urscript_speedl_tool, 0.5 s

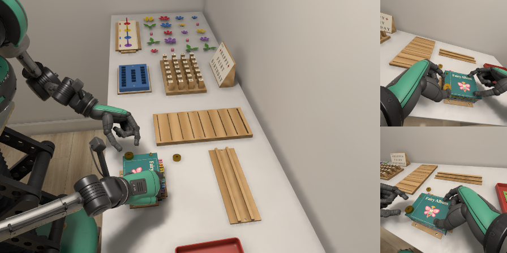R -109 659 607, -15 74 66, 97 0 23, 37, tips 18 11 125, 16 84 125, 6 44 72, -10 41 65, -22 39 58. L -161 636 721, 38 63 -67, -87 -1 -50, 20, tips 15 -22 124, 16 -71 125, 6 -43 74, -10 -40 66, -21 -39 60. Base. Camera 719, 1 62 78, 100 -2 0

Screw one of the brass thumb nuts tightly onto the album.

speedl(in_tool([0.000, 0.000, 0.000, 0.00, 0.00, 0.00]), a=5) # right
rq_move(155) # right
set_thumb([0.000, 0.000, 0.000]) # right
set_index([0.000, 0.000, 0.000]) # right
set_middle([0.000, 0.000, 0.000]) # right
set_ring([0.000, 0.000, 0.000]) # right
set_little([0.000, 0.000, 0.000]) # right
speedl(in_tool([-0.022, 0.008, 0.046, -0.02, -0.02, 0.00]), a=5) # left
rq_move(203) # left
set_thumb([0.000, 0.000, 0.000]) # left
set_index([0.000, 0.000, 0.000]) # left
set_middle([0.000, 0.000, 0.000]) # left
set_ring([0.000, 0.000, 0.000]) # left
set_little([0.000, 0.000, 0.000]) # left
set_base([0.000, 0.000, 0.000])
